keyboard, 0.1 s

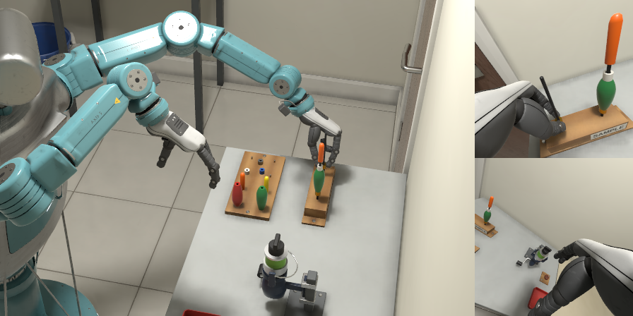R -89 1049 1154, 0 100 0, 91 0 -40, 96, tips 15 -12 123, 21 106 124, 4 106 125. L 224 1301 1467, -2 91 -42, -100 0 6, 2, tips 16 -34 125, 16 -59 126, 6 -44 67. Camera 1374, 1 66 75, 100 -1 0

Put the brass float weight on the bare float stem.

L> f1 x2
